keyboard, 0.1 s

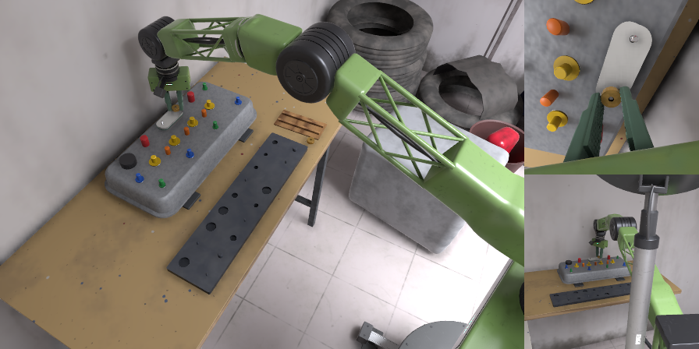R -262 825 933, 0 100 -1, -100 0 -8, 23. Camera 933, 0 77 63, 100 0 0

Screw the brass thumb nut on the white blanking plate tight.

> e8 x10
